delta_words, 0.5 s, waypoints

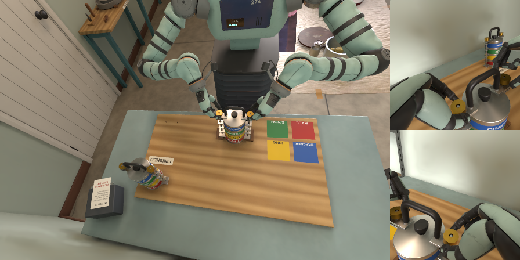R -23 594 396, 55 83 -9, -18 1 -98, 13, tips 12 22 103, 14 58 105, 5 37 58. L 90 593 376, -53 82 20, 33 -1 94, 12, tips 14 -23 104, 13 -59 105, 6 -37 57. Base. Camera 775, -17 86 48, 98 19 0

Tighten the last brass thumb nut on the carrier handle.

R left 3 up 3 near 5 tipnear 1 ccw 43 tipright 1 close 3t500502501i499498500m500500504 L left 1 up 1 near 1 tipnear 1 ccw 44 open 2t498500500i500497499m500500506 B500501500
